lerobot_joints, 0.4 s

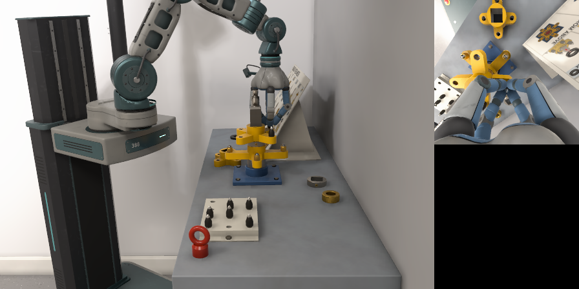R joints 14 -69 23 100 2 58 20, 450 274 164, 0 -3 -100, 84 55 -2, 7, tips 0 -12 156, 13 0 157, 0 14 156, -13 0 157. Torso joints 574. Base. Camera 1111 -841 482, -59 76 -29, 80 60 -4
{"j1.pos": 14.3, "j2.pos": -69.2, "j3.pos": 23.3, "j4.pos": 100.0, "j5.pos": 1.8, "j6.pos": 58.2, "j7.pos": 20.0, "grip.pos": 4, "thumb_x.pos": 0.0, "thumb_y.pos": -12.1, "thumb_z.pos": 156.4, "index_x.pos": 13.2, "index_y.pos": 0.0, "index_z.pos": 156.8, "middle_x.pos": 0.0, "middle_y.pos": 14.1, "middle_z.pos": 156.2, "ring_x.pos": -13.3, "ring_y.pos": 0.0, "ring_z.pos": 157.0, "t1.pos": 573.7, "forward.pos": 0.0, "left.pos": 0.0, "turn_left.pos": 0.0}

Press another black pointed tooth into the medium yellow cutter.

{"j1.pos": 14.3, "j2.pos": -69.1, "j3.pos": 25.5, "j4.pos": 100.8, "j5.pos": 1.6, "j6.pos": 55.1, "j7.pos": 20.2, "grip.pos": 0, "thumb_x.pos": 0.0, "thumb_y.pos": 6.9, "thumb_z.pos": 144.4, "index_x.pos": -16.8, "index_y.pos": 1.0, "index_z.pos": 135.8, "middle_x.pos": 0.0, "middle_y.pos": -13.8, "middle_z.pos": 137.2, "ring_x.pos": 16.7, "ring_y.pos": 0.0, "ring_z.pos": 135.8, "t1.pos": 573.1, "forward.pos": 0.0, "left.pos": 0.0, "turn_left.pos": 0.0}
